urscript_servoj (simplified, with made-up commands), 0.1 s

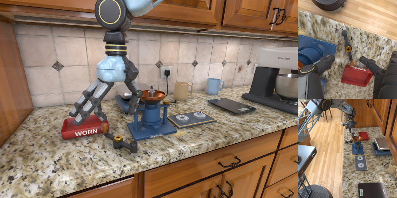R joints -28 40 38 94 -28 55 -41, 470 579 1044, 0 2 -100, -45 89 2, 75, tips 0 -50 176, 30 125 157, 0 48 178, -30 124 157. Torso joints 544. Camera 24 552 1234, 94 -15 -31, -16 -99 2
servoj([-0.4910, 0.6952, 0.6642, 1.6402, -0.4837, 0.9627, -0.7187])
rq_move(130)
set_thumb([0.000, -0.050, 0.176])
set_index([0.030, 0.125, 0.157])
set_middle([0.000, 0.048, 0.178])
set_ring([-0.030, 0.124, 0.157])
set_torso([0.544])

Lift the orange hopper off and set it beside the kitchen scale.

servoj([-0.4946, 0.6525, 0.6303, 1.6377, -0.4221, 0.9762, -0.5669])
rq_move(93)
set_thumb([0.000, -0.063, 0.176])
set_middle([0.000, 0.060, 0.178])
